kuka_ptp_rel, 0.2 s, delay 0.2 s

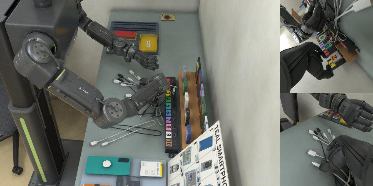R joints 49 11 -76 72 94 -68 -39, 371 84 26, -45 -5 -89, -10 100 0, 15, tips 14 20 91, 14 59 91, 5 37 63, -9 34 55, -18 32 50. L joints -20 42 -19 119 -66 -9 11, 458 213 105, 96 23 -14, -23 97 0, 12, tips 14 -22 91, 14 -57 91, 6 -36 62, -8 -34 56, -18 -33 50. Torso joints 794. Base. Camera 492 -991 1109, -7 70 -71, 99 11 0

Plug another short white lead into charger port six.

R: PTP_REL {A1 -1.36, A2 0.47, A3 -0.67, A4 1.09, A5 -1.11, A6 0.86, A7 0.01}
R: GRIP(10.8)
R: SET_thumb({thumb_x 0.1, thumb_y 0.0, thumb_z -0.1})
R: SET_index({index_x 0.0, index_y -1.3, index_z -1.0})
L: PTP_REL {A1 0.03, A2 -0.02, A3 0.02, A4 -0.06, A5 0.00, A6 0.05, A7 0.03}
L: GRIP(12.6)
